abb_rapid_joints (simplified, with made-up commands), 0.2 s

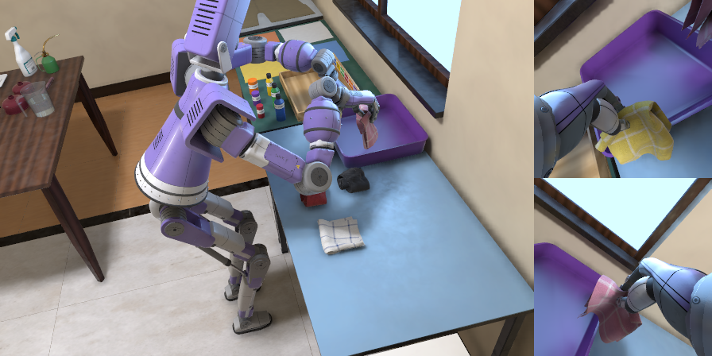R joints 71 22 -41 118 6 -97 48, 573 -86 978, 31 -3 -95, 95 -8 31, 0, tips 16 42 123, 21 55 127, 4 52 124, -13 47 122. L joints 100 41 -80 94 63 -76 48, 550 150 866, -32 2 -95, -94 8 32, 0, tips 15 -41 124, 21 -55 126, 4 -56 125, -13 -50 122. Torso joints 407. Base. Camera -12 -1253 1876, 13 74 -66, 95 -28 -13
T_ROB_R: MoveAbsJ [71.3,21.9,-41.0,117.8,5.6,-97.2,47.9], v10, fine, tool0;
T_ROB_R: g_MoveTo 0.0;
T_ROB_R: Set_thumb [16.4,41.8,123.3];
T_ROB_R: Set_index [21.4,55.1,126.8];
T_ROB_R: Set_middle [4.0,52.0,124.2];
T_ROB_R: Set_ring [-12.9,46.7,121.9];
T_ROB_L: MoveAbsJ [100.0,41.3,-79.6,94.0,62.8,-76.4,48.3], v10, fine, tool0;
T_ROB_L: g_MoveTo 0.0;
T_ROB_L: Set_thumb [15.0,-40.5,123.9];
T_ROB_L: Set_index [21.3,-54.9,125.6];
T_ROB_L: Set_middle [4.0,-56.1,124.8];
T_ROB_L: Set_ring [-12.6,-49.9,121.6];
Set_torso [406.6];
Set_base [0.0,0.0,0.0];

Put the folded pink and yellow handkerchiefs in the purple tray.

T_ROB_R: Set_thumb [16.4,51.1,120.0];
T_ROB_R: Set_index [20.4,44.0,122.7];
T_ROB_R: Set_middle [4.7,50.5,123.3];
T_ROB_L: MoveAbsJ [100.0,39.0,-79.5,89.2,63.2,-75.8,45.9], v100, fine, tool0;
T_ROB_L: Set_thumb [16.2,-50.7,119.8];
T_ROB_L: Set_index [20.3,-48.1,122.5];
T_ROB_L: Set_middle [4.1,-53.5,123.7];
T_ROB_L: Set_ring [-12.6,-49.8,121.5];
